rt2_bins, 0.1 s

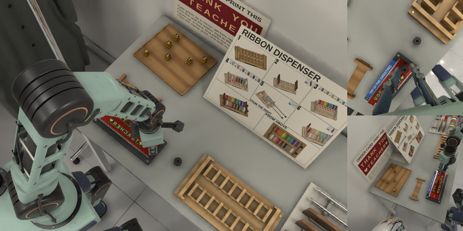R 347 8 64, 0 0 -100, -39 -92 0, 34. Camera 171 -299 1129, 25 30 -92, 81 -59 3

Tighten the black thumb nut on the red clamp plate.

0 128 128 128 128 128 136 229
